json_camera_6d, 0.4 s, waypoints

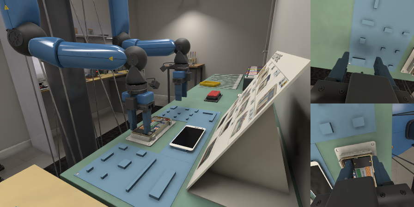R -51 81 566, 4 95 30, -87 -11 49, 46. L 125 -35 799, 4 95 30, -50 28 -82, 59. Base. Camera 282, -4 -95 -30
{"right": {"position": [-0.051, 0.081, 0.566], "rotation": [-0.498, 0.285, -0.819, -0.866, -0.114, 0.486], "gripper": 0.046}, "left": {"position": [0.125, -0.035, 0.799], "rotation": [0.865, 0.118, -0.488, -0.501, 0.280, -0.819], "gripper": 0.059}, "base": [0.000, 0.000, 0.000]}

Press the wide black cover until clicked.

{"right": {"position": [-0.051, 0.075, 0.564], "rotation": [-0.498, 0.285, -0.819, -0.866, -0.115, 0.486], "gripper": 0.006}, "left": {"position": [0.125, -0.035, 0.799], "rotation": [0.865, 0.118, -0.488, -0.500, 0.280, -0.819], "gripper": 0.059}, "base": [0.000, 0.000, 0.000]}
